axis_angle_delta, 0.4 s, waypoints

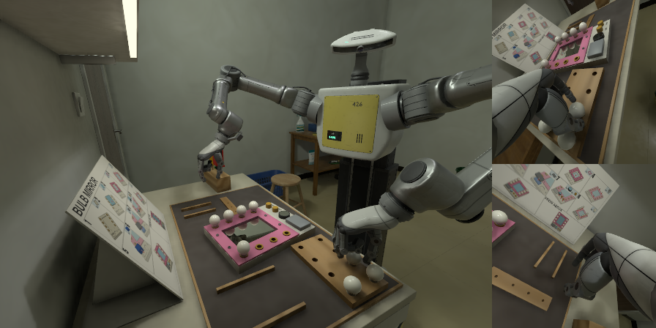R 592 -302 120, 0 0 -100, 97 -24 0, 25, tips 14 22 134, 16 79 135, 7 47 80, -11 43 71. L 531 251 48, 0 0 -100, -52 85 0, 24, tips 14 -22 134, 17 -79 135, 7 -47 80, -11 -44 71. Base. Camera 1000 444 426, -59 -75 -29, -77 63 -5

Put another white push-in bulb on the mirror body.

right position: 0.0 0.0 0.0; gripper: 2.5; thumb: 0.0 -0.1 0.0; index: 0.0 0.0 0.0; middle: 0.0 0.0 0.0; ring: 0.0 0.0 0.0
left position: 0.0 0.0 0.0; rotation: -0.49 -0.83 0.27 0.1; gripper: 1.5; thumb: 0.1 -0.6 0.0; index: 0.0 0.5 0.0; middle: 0.0 0.0 0.0; ring: 0.0 0.0 0.0
base: 0.0 0.0 0.0
